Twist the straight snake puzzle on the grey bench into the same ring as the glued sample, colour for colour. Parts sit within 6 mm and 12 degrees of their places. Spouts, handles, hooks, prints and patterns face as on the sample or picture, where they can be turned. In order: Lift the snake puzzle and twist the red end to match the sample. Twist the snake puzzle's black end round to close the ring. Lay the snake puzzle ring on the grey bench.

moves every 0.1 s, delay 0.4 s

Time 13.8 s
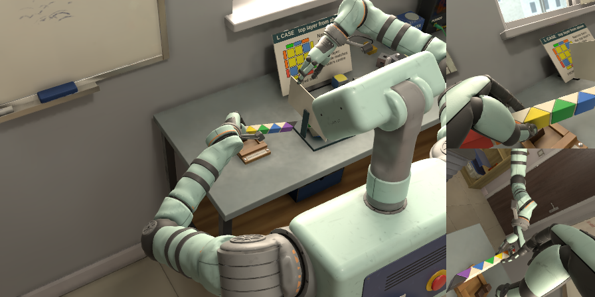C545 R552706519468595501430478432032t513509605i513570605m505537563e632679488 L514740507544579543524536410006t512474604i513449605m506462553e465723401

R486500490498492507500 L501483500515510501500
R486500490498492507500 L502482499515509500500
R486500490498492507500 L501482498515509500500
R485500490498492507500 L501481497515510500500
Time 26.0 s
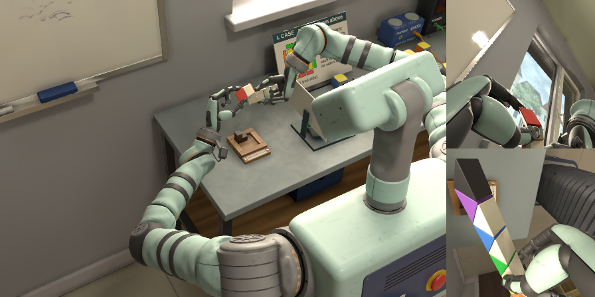C545 R523715511408539499533576444012t513522604i513555605m505538552e620685489 L509704499585483550544574450012t513478604i513445606m505462553e461722398

R500499499504499501500 L499499501497500496500
R499499499508498502500 L497499504492500492500
R499499501511496501500 L495500507489502491500
R498499502513495499500 L494501509488503490500
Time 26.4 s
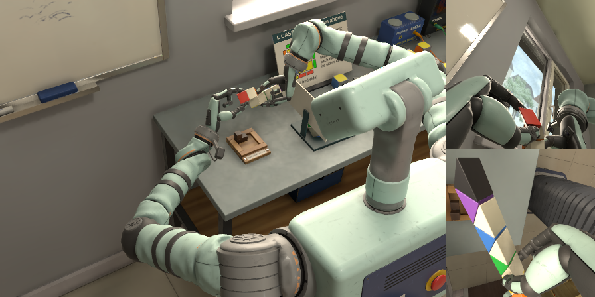C545 R524715510411545495540573445012t512522604i513555605m505538552e617682490 L510705497588489546537576447012t513478604i513445606m505462553e458718398

R498499502513494498500t496511497 L494501509488503490500
R498499502513493498500 L494502508488503490500
R498499502513492499500 L495502508487503489500
R499499501512492499500 L495502507487503489500
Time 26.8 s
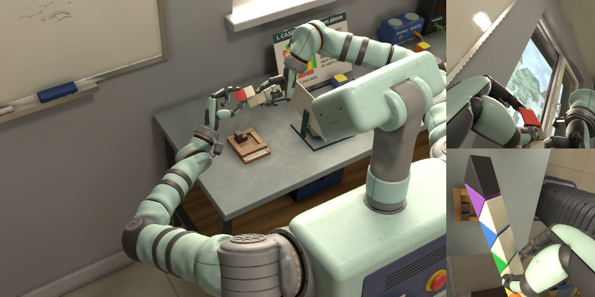C545 R524716511410544496541580457012t514522604i513555605m505538552e618682490 L508705500588485546544564437012t512478604i513445606m505462553e458718398

R499498500512492499500 L496503506488503490500
R499497500512492499500 L496503505488503490500
R499496499511491499500 L496502504488503489500
R499496499511490499500 L497502504489504489500
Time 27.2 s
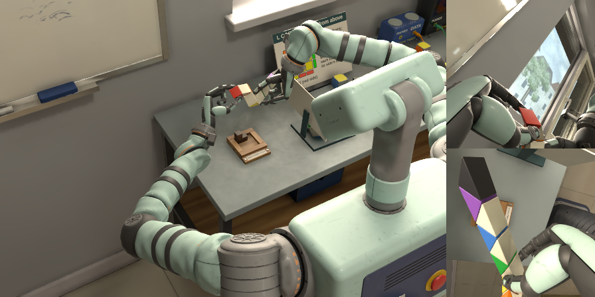C545 R523716512412547495547585478012t512522604i513555605m505538552e617679490 L505707504587479545549543424012t513478604i513445606m505462553e458716399

R500495498511490499500 L497502504489504489500
R500495497510490499500 L498502503489503489500
R500496498509491500500t500511498 L499501501490503491500
R500496499507492500500 L499500500492503492500
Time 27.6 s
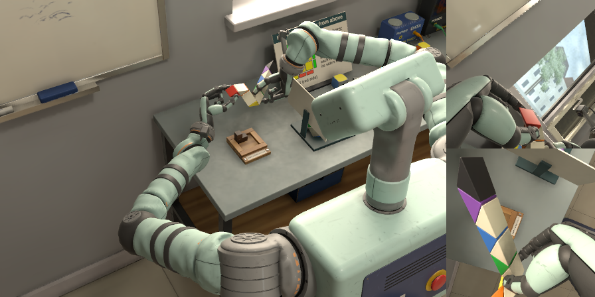C545 R522716512414550491550587503012t512522604i513556605m505538552e617676490 L503709507585472544550517415012t513478604i513445606m505462553e456713400

R499498502507492499500 L500500498493503492500
R499499505508491499500 L501500496492504491500
R499499506509489500500 L502500495491505488500
R499499506510488501500 L502501495490506487500
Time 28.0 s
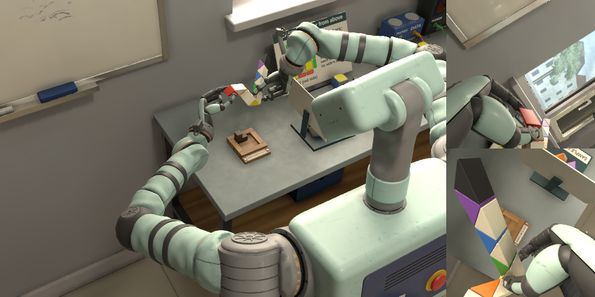C545 R522715512416552487549585520013t511522604i513555605m505538552e618674490 L502710508583467545547498412012t513478604i513445606m505462553e456712400

R499498505510487501500 L504501495490506486500
R499497504510486501500 L505501494489506486500
R499496503510486501500 L505501493490506486500
R499496501509486500500 L506500492490506486500
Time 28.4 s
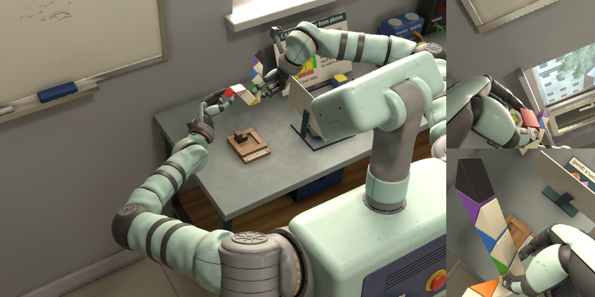C545 R521715515419555480544580540013t511522605i513555605m505538552e617673490 L502711507580458544537477410012t511478604i513445606m505462553e453709400

R499495500508485500500t502512497 L507499491490506486500
R499495499508484501500 L508499490491506485500
R499495498508484502500 L508499490492507485500
R499495498507485503500 L509498490492507486500
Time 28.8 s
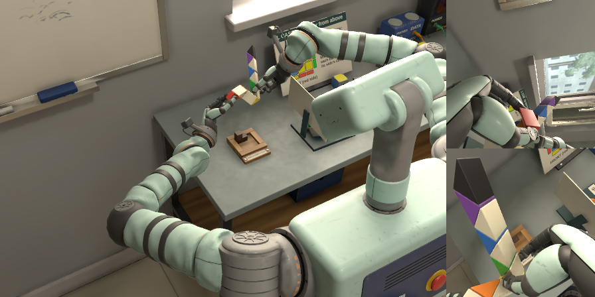C545 R521714516424558470532573560013t511522605i513555605m505538552e617673490 L504712505573448545522455413012t511478604i513445606m505462553e452706399

R499496498505487503500 L508497491493506488500
R500496497503490501500 L506498492496505491500
R502496495497495500500 L505497493501503495500
R504497492490500499500 L504496493506500498500
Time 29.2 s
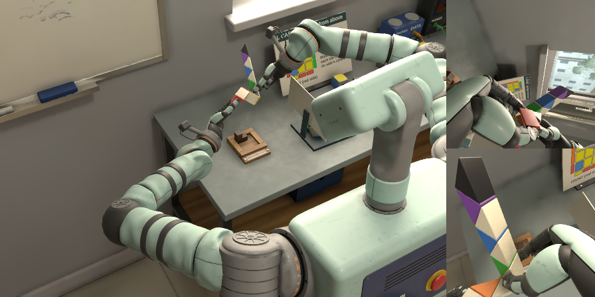C545 R521713516431560459514566574012t512522605i513555605m505538552e618673490 L507712501564439546501441419012t511479604i513445606m505462553e450703398

R504497490486500500500 L504495491508500498500t503488497i502513496
R504496489484497502500 L505493490509502496500
R504495489483496503500 L505492490509503495500
R503495489484497503500 L504492490508503495500
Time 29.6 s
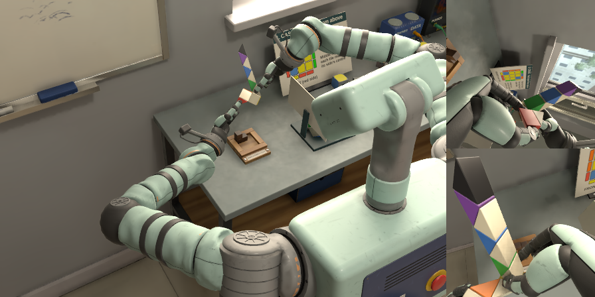C545 R521712514434557451507570571013t512522605i513555605m505538552e618673490 L508711498560433543493441419012t512479604i513445606m505462553e450704398

R503495489484497503500 L504492491508504495500
R503495490483496504500 L504492492508504495500
R502497490483497504500 L504492493507503496500
R502496490484497504500t503512497i502488496 L503493494506503496500
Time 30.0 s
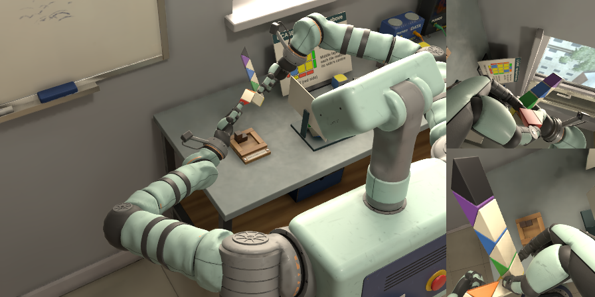C545 R523710509435543437502584555013t512521605i513555605m505538552e618675490 L510709494558426534487451414013t514479605i513446605m505462553e451706398

R502496490484497504500 L503493494506503495500
R501497490484497504500 L503493494507503495500
R501496491484497504500 L502492496507503496500
R500496491483498504500 L502492497506503496500t499487497
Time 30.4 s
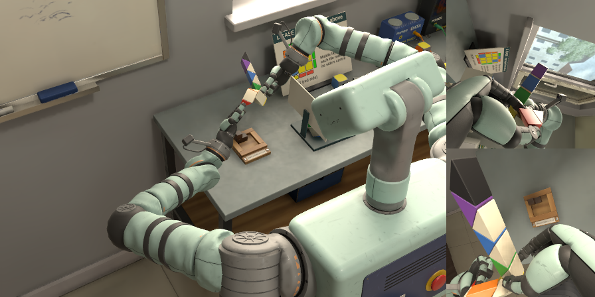C545 R524708504437519425494596529013t512521605i513555605m505538552e617681490 L511705491553418522479462410013t514479605i513446605m505462553e453708399

R500496491483498505500 L502493497506502496500
R500497491484498505500 L502494497506502496500
R500497493487498503500 L502494498505502497500
R500496494490498502500 L501494499504501497500
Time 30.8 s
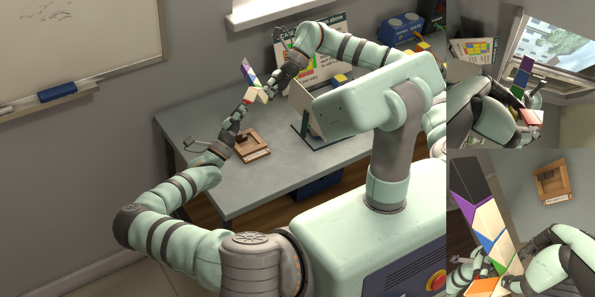C545 R524706501439495421487599504013t513521605i513554605m505538552e615686490 L512703489548413511472473408013t514479605i513446605m505462553e455710401

R500497496494499502500
R500499498 L500498498501500500500
hold
hold
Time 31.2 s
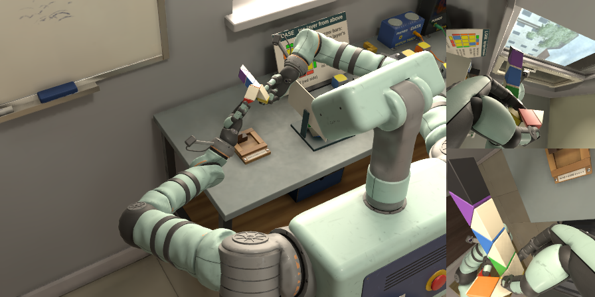C545 R524704498443475422482597483013t513521605i513554605m505538552e613690489 L513701489544410504469481407013t513479605i513446605m505462553e457712403

R501498499 L501497499t501490498i501509498
L501497499499500500500t500497499i500503499
R501497498 L501496499498500500500t500501500i500499500
R501497498 L500496498498500500500t500501500i500499500
R501497499 L501496498t500502500i500498500
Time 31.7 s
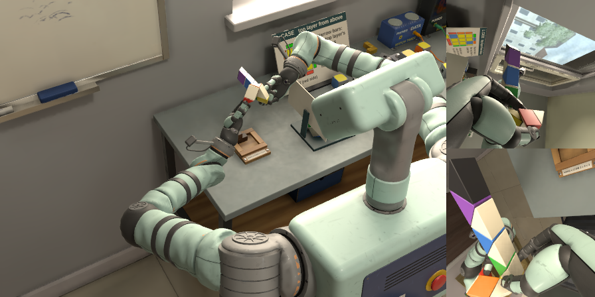C545 R524704498443473422481596481013t513521605i513554605m505538552e612691489 L513701488544410503469482407013t513479605i513446605m505462553e458712403

R501497499499500500500 L500498499499500500500t500502500i500498500
R502494499 L496504499498500500500t500505500i500494500m500500501
R503491499497500500500 L493509498497500500500t500510500i500489500m500501505
R501489500491501501500 L493507500499499497500i500489500m500500505
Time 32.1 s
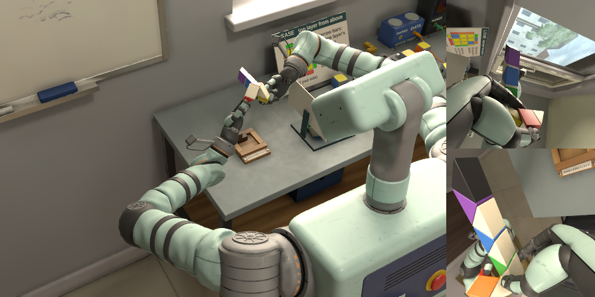C545 R524704498443473422481596481013t513521605i513555605m505538552e612691489 L513700489544410505469479407015t512481605i513443606m505462553e457711402

R499488501486502503500 L495501503501497494500i500493500m500500505
R498489499484502504500 L497497505501496493500m500500505
R497490497483501505500 L499494505502496492500
R497490497483500505500 L499493504502496492500
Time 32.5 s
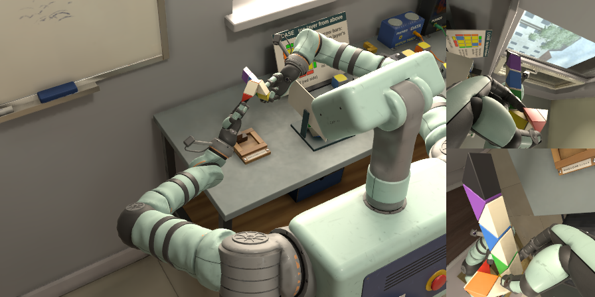C545 R525702498443471423481596478013t514521605i513555605m505538552e613690489 L511702489544411508469477408023t512486605i513437606m505463555e456711401

R497488496483500505500 L499493504502497491500e511505508
R498486496483500506500 L498494503502498491500m500500501
R499485496483499506500 L498494503502498490500
R499484497483498506500 L498494503502497490500
